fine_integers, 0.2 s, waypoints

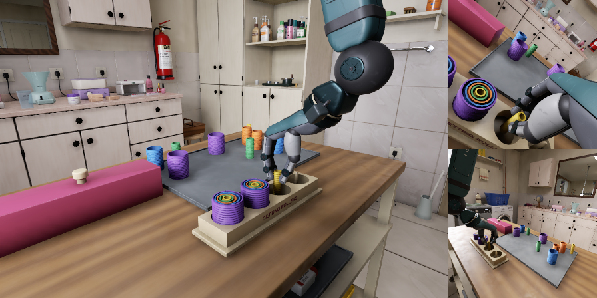R 432 22 65, 5 6 -100, 100 -7 5, 7, tips 16 36 124, 24 58 125, 6 58 125. Camera 138 417 274, 72 -62 -30, -66 -75 -2
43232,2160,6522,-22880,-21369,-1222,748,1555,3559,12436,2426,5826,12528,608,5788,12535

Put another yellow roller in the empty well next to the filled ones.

43164,2153,6061,-22872,-21374,-1239,0,1555,3659,12436,2426,5726,12528,608,5688,12535
